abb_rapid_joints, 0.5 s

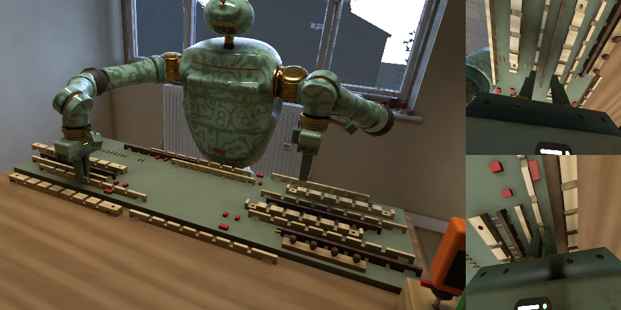R joints 97 31 -82 72 -134 110 -84, 634 -212 811, 0 0 -100, 100 -1 0, 7. L joints 79 67 -47 112 142 -143 7, 480 365 904, 0 0 -100, 100 0 0, 30. Torso joints 187. Base. Camera 1196 416 1231, -87 -30 -39, -36 93 8
T_ROB_R: MoveAbsJ [96.7,31.2,-82.4,72.5,-133.6,109.9,-84.4], vmax, fine, tool0;
T_ROB_R: g_MoveTo 6.8;
T_ROB_L: MoveAbsJ [78.9,66.6,-47.3,111.8,142.4,-142.6,6.8], vmax, fine, tool0;
T_ROB_L: g_MoveTo 30.3;
Set_torso [186.5];
Set_base [0.0,0.0,0.0];

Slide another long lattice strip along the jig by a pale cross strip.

T_ROB_R: MoveAbsJ [100.2,33.7,-81.6,73.9,-133.8,114.6,-87.9], vmax, fine, tool0;
T_ROB_R: g_MoveTo 0.0;
T_ROB_L: MoveAbsJ [79.3,66.6,-47.5,111.9,142.7,-142.8,7.0], vmax, fine, tool0;
Set_torso [185.4];
Set_base [0.0,0.1,0.0];
